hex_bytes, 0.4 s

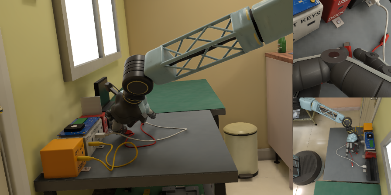R -104 295 992, -26 70 67, 71 -32 62, 8, tips 0 0 175, 30 -54 60, 0 31 178, -30 112 167. Camera 1126, -2 20 98, 100 10 0

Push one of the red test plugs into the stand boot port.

80B8407B780779F8F1F37800800800800800800800800800800800800
